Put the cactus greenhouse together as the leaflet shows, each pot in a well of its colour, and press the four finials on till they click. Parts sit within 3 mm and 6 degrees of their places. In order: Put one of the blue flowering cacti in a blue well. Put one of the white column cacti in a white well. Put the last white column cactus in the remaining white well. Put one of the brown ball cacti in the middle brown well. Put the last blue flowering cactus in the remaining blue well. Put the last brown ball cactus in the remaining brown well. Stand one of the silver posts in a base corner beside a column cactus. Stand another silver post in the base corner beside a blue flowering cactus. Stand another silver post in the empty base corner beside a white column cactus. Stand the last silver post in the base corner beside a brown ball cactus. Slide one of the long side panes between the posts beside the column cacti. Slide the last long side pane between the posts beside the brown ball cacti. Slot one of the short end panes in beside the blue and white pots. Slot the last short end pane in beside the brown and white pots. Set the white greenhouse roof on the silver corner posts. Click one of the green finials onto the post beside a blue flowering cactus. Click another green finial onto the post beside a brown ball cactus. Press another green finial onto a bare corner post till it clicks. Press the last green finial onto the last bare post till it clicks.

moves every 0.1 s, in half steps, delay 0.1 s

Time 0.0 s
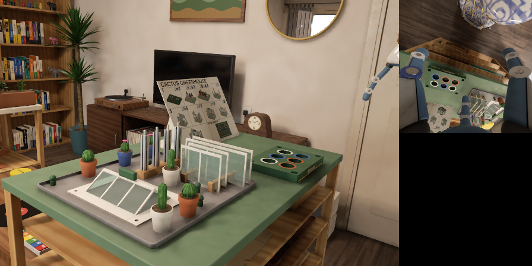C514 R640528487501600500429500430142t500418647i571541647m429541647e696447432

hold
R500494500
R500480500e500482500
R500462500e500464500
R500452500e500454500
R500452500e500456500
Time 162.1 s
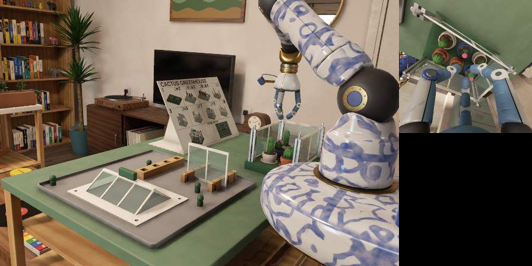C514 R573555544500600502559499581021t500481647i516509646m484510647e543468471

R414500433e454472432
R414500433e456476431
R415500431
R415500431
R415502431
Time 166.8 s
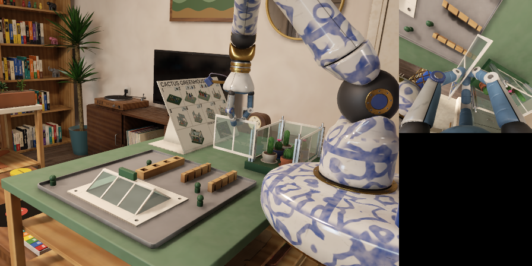C514 R537549507500600500560500580000t500492646i505505646m495505645e532453433

R585450537e530486528
R584448539e527490529
R584448539e530490533
R582452538e531492534
R567472531e523498532
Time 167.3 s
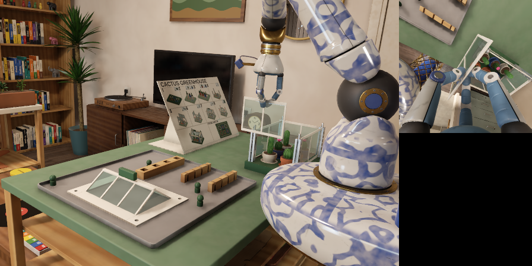C514 R557537516500600500560500580000t500492646i505505646m495505645e541449441

R549490523e514502529
R527498513e506502517
hold
hold
R498500499
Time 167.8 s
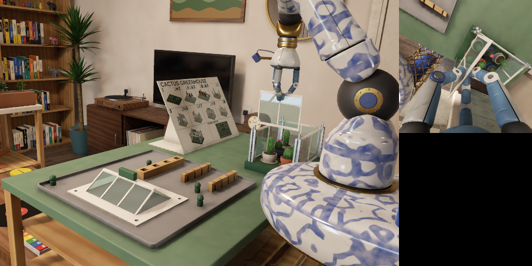C514 R566535520500600500560500580000t500492646i505505646m495505645e543449445

hold
hold
hold
R498508499500498500500
R498518499
R500520500500498500500
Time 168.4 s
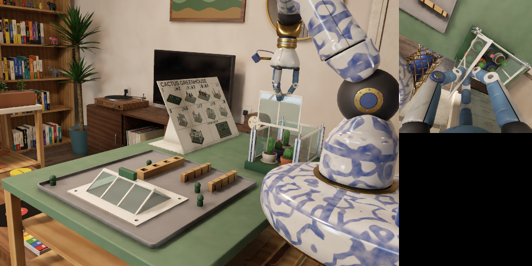C514 R566536520500600500559500581000t500492646i505505646m495505645e542450446

R500518500
R500510500
hold
hold
hold
R500500500
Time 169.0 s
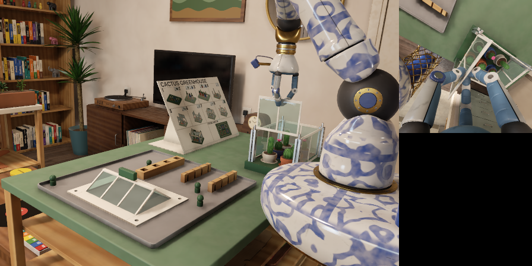C514 R566539520500600500558500581000t500492646i505505646m495505645e542450446

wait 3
R500504500
R498510499
R500512500
R499512502
hold
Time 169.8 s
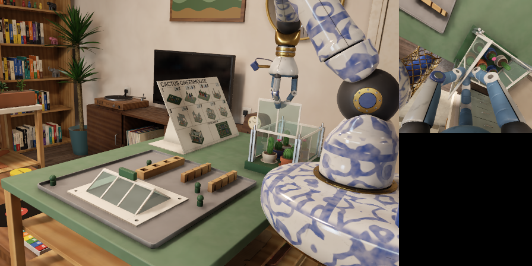C514 R566542520500600500559500581000t500492646i505505646m495505645e541451447

R500502500
hold
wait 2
R500512500
R500528500
R500546500
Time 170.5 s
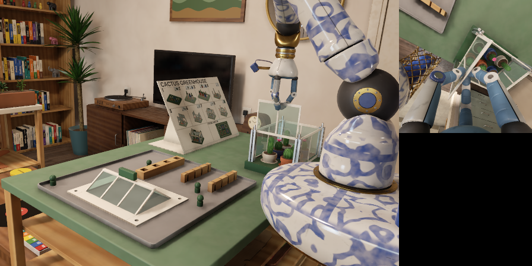C514 R566544520500600500558500581000t500492646i505505646m495505645e541452448

R500558500
R503566499e485524526
R501570498e484528528
R500564500
R501554498
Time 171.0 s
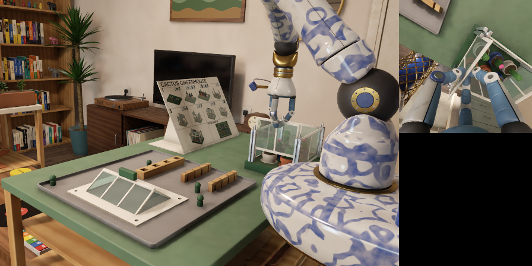C514 R566560520500600499558500581000t500492646i505505646m495505645e538458456

R501540498502500501500
R500528500
R500514500
hold
hold
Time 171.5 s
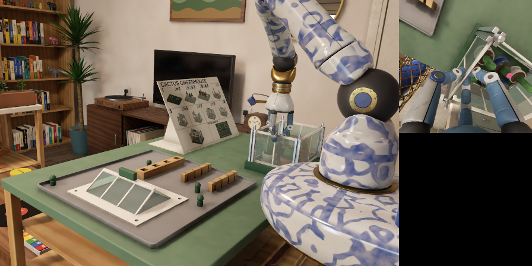C514 R566568520500600500558500581000t500492646i505505646m495505645e537461458

Rt500515492i483489487m517489488
R500498500t500499500i499500500m501500500
Ri501500500m499500500
Rt500499500i501500500m499500500
Rt500499499i501500499m499500499
Rt500498499i502501499m498501499
Rt500494499i506503500m494502500
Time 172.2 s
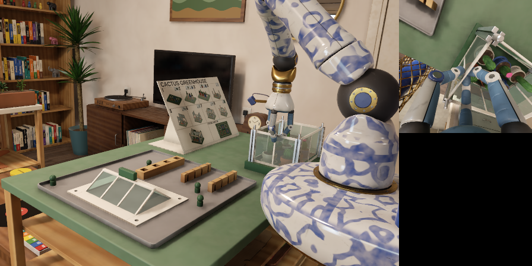C514 R566568520500600500558500581004t500489646i507506646m493506646e537460458

R498486499t500495500i505502500m495502501
R497462498t500491500i509504500m491504501
R476456486t500490501i511505501m489505501
R440476468e477486448
R413496455
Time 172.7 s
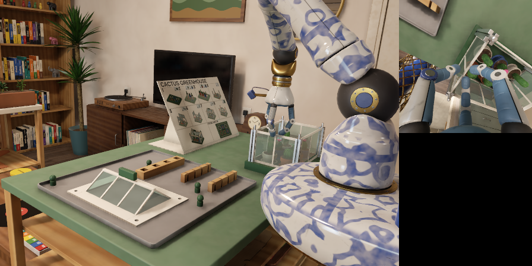C514 R562562518500600501559500581028t500477646i518511646m482511646e536457451

R401504451i503501500
R402508449
R404508450
R404508450e469508445
R403508452
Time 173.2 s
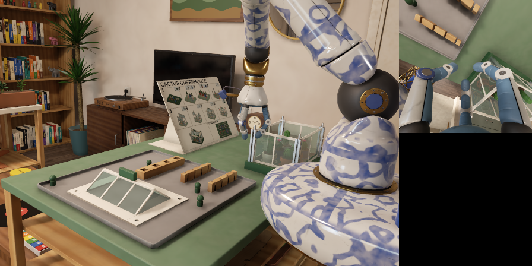C514 R537563505500600501559499581035t500474647i522513647m478513647e528457435

R401510451499502502500
R404510450
R404508450
R404508450e476520454
R402508449e475526456
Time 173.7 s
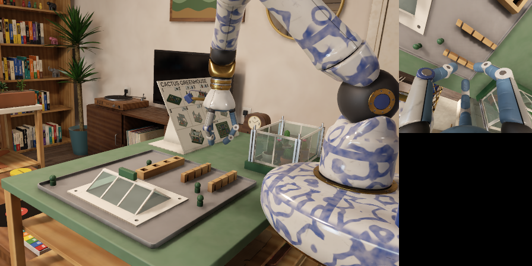C514 R511566492500600501559499580035t500474647i523513647m478513647e521461422

R402508449e476526461
R404508450e476526466
R406510451e477528468
R404510450499500502500e477532471
R404508450
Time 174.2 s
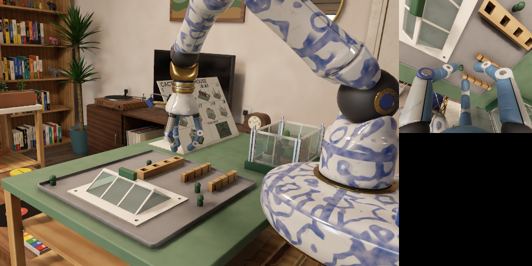C514 R485568478501600500559499580035t500474647i523513647m478513647e514469412

R404506450
R405508453
R415512456
R434518467
R459516479499502502500
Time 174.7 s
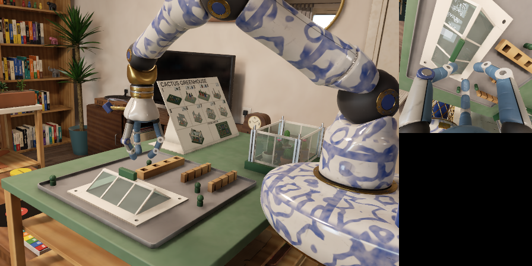C514 R461571466501600500559499580035t500474647i523513647m478513647e508478408

R483508493
hold
hold
R500498500
hold
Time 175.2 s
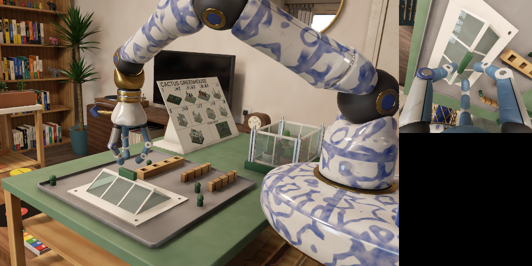C514 R457572464500600500560500580035t500474647i523513647m478513647e508479408

hold
hold
R500524500
R500546500503498499500e487528495
R498548499
R500536500
